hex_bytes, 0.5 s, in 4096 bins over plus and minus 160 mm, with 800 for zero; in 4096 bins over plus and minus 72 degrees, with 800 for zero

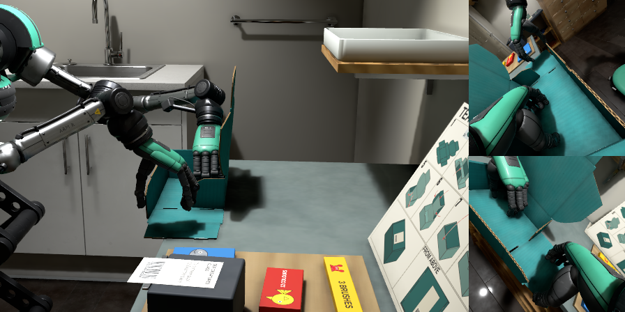R -136 394 1108, -8 100 -1, 96 8 26, 70, tips 15 4 124, 21 89 125, 4 89 125, -13 90 122, -28 91 108. L -72 428 1334, 1 100 0, 1 0 100, 59, tips 15 -10 124, 21 -85 125, 4 -83 125, -13 -84 121, -27 -84 111. Base. Camera 1245, 0 26 97, 100 -1 0

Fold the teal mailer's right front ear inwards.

7B43E885789E7D16E544980080080080080080080080080080080080080080080080080080080080080060580080080080780E804800800800800800800800800800800800800
